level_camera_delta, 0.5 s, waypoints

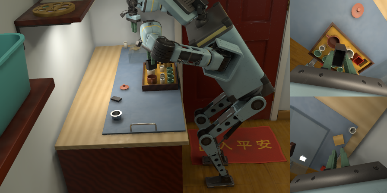R -133 776 2232, 0 100 0, -66 0 75, 13. L -20 773 1676, 1 100 -1, -47 1 88, 31. Base. Camera 931, -4 52 86, 100 7 0

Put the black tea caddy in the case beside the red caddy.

R500500500 L495504656501550501469 B500500500
